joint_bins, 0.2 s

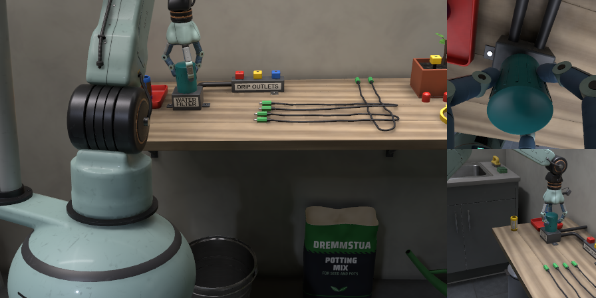R joints -18 28 81 -4 61 103, 524 166 100, 1 0 -100, 10 -99 0, 50, tips 0 -33 146, 29 9 146, -26 25 146. Torso joints 192. Camera -716 -557 582, 80 40 -45, 43 -90 -4

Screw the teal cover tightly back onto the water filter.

128 128 127 128 129 128 92 128 114 132 147 132 134 112 147 135 128
